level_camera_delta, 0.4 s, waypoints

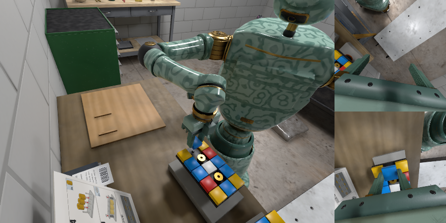R 131 466 381, 0 100 1, 84 0 55, 37. L 612 368 142, 0 100 0, 92 0 -40, 110. Base. Camera 625, 5 67 74, 100 -7 0

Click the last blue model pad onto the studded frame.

R514511473499500500490 L500500500 B500500500
